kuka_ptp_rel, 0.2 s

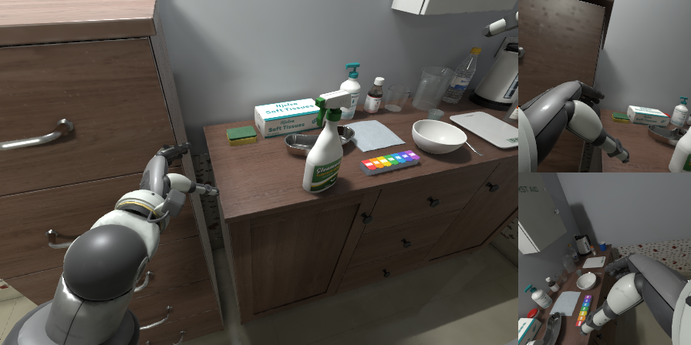R joints 46 115 3 143 -111 99 -20, 452 -404 430, 80 -12 -59, -16 -99 -2, 81, tips 13 -10 103, 18 89 104, 3 90 105, -11 90 102, -24 88 86. L joints 32 12 -31 133 -3 -60 75, 576 -15 216, 49 -74 -46, -86 -35 -36, 81, tips 13 10 103, 18 -89 104, 3 -89 105, -11 -90 102, -24 -88 86. Torso joints 205. Camera 232 -23 492, 73 -21 -65, -28 -96 0

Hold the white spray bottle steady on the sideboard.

R: PTP_REL {A1 -3.97, A2 -3.08, A3 -1.32, A4 -0.23, A5 -4.39, A6 -3.75, A7 0.82}
L: PTP_REL {A1 3.58, A2 -0.79, A3 -7.26, A4 -3.39, A5 -4.57, A6 -2.80, A7 7.32}
